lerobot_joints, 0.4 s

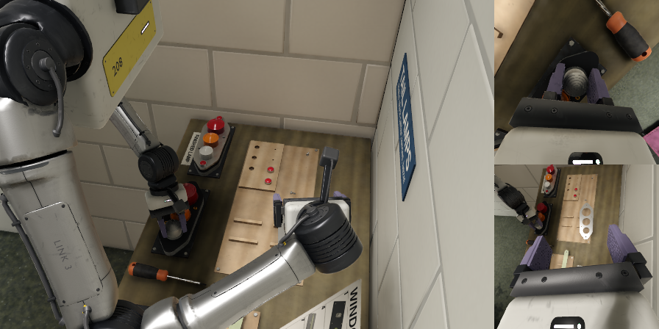R joints 20 30 -27 110 -91 86 -61, 407 -102 378, -21 80 -56, 97 25 -1, 94. L joints -40 9 -31 101 1 -41 -33, 79 43 53, 22 -37 -90, -86 -52 0, 38. Torso joints 692. Camera 423 -656 1010, -15 70 -70, 98 20 -1
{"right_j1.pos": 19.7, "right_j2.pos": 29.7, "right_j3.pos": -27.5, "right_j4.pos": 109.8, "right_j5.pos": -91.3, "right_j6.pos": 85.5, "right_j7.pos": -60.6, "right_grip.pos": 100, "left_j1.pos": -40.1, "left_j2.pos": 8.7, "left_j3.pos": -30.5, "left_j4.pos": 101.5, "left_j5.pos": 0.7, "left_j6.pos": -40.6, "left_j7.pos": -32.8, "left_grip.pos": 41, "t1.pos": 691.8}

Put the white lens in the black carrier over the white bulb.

{"right_j1.pos": 19.7, "right_j2.pos": 29.8, "right_j3.pos": -27.5, "right_j4.pos": 109.8, "right_j5.pos": -91.3, "right_j6.pos": 85.5, "right_j7.pos": -60.6, "right_grip.pos": 100, "left_j1.pos": -40.1, "left_j2.pos": 8.7, "left_j3.pos": -30.5, "left_j4.pos": 101.5, "left_j5.pos": 0.7, "left_j6.pos": -40.6, "left_j7.pos": -32.8, "left_grip.pos": 53, "t1.pos": 691.8}
